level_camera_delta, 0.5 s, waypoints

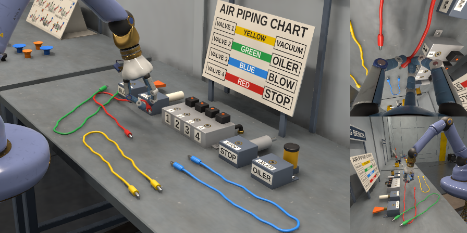R -72 626 1537, 29 96 -5, 93 -27 25, 8, tips 0 -14 146, 9 9 144, -2 10 142. Base. Camera 714, 1 40 92, 100 -1 0

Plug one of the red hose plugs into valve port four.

R545469475543532472505t500525485i477483482m515483484 B500500500
